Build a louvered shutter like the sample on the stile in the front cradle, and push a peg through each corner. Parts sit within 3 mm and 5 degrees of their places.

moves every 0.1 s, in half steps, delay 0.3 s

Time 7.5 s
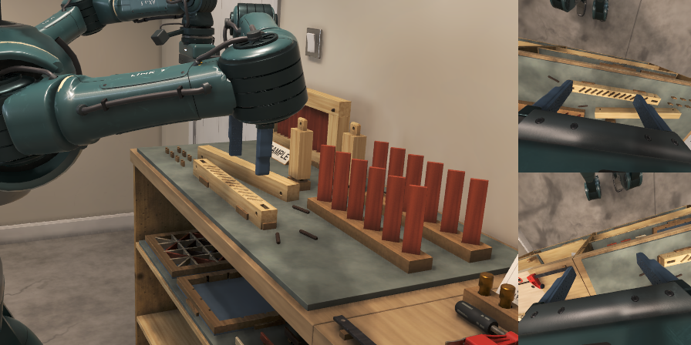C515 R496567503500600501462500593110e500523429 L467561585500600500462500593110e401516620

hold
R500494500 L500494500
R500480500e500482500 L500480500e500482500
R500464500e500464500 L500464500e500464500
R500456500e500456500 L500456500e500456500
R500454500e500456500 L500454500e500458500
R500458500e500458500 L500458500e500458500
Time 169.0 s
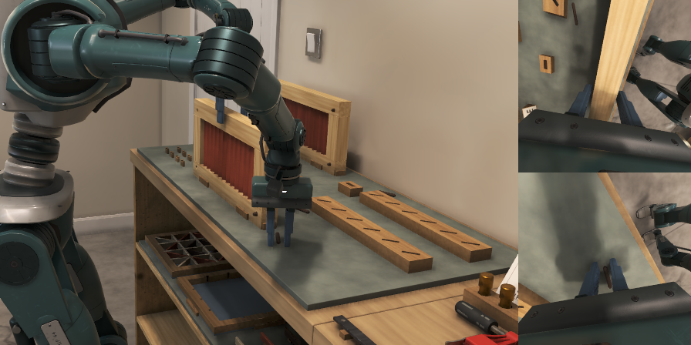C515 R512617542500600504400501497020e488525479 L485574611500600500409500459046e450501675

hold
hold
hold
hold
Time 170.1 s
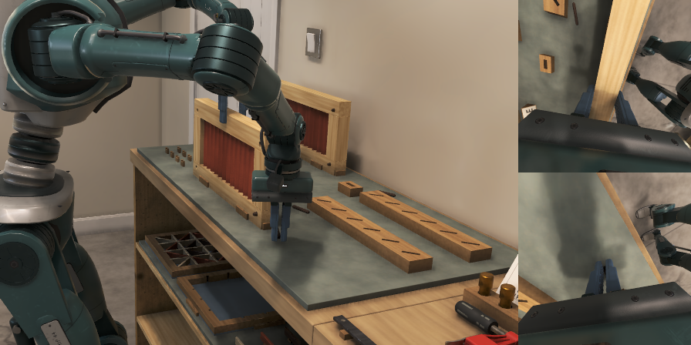C515 R513611542500600504400501492007e488522478 L485574611500600500409500458035e450501675

R535462537500436498500
R533468535500436500500
R532472533500436500500e515494540
R529474534502436500500e513492540
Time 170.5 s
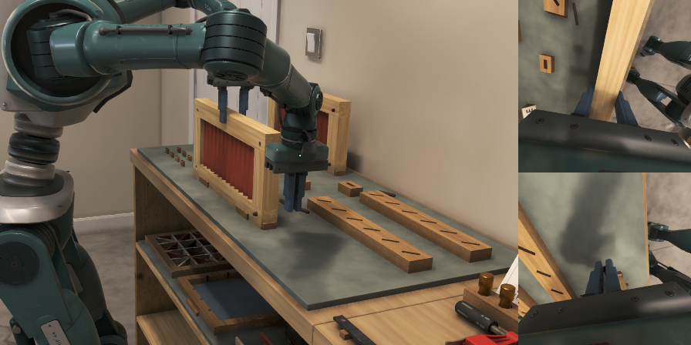C515 R520599550498600504414500450007e491519486 L485574611500600500409500458035e450501675

R529474534502436500500
R527474536500436498500
R521472537500436498500
R516468541500436500500
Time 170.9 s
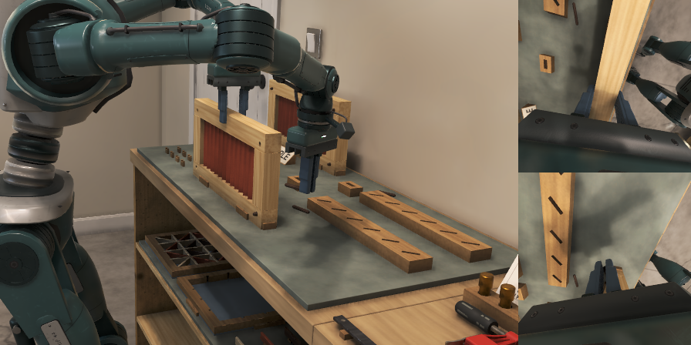C515 R527593558496600503447500415007e494518495 L485574611500600500409500458035e450501675

R510464544500434500500
R503462549500434500500
R493456551500438500500
R479452550500442500500
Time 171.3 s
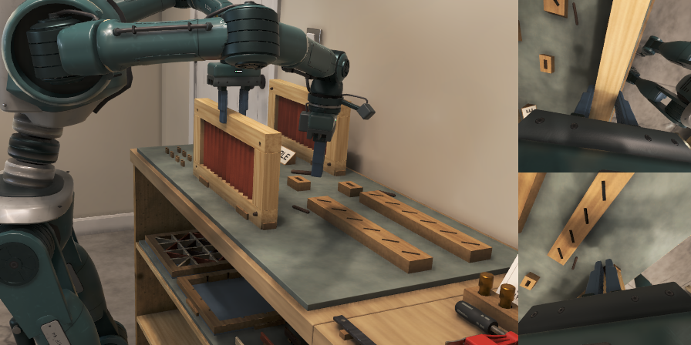C515 R531586567496600501494500400007e496517505 L485574611500600500409500458035e450501675

R468464530500462500500
R462480509500484500500
R476492501502494500500
hold
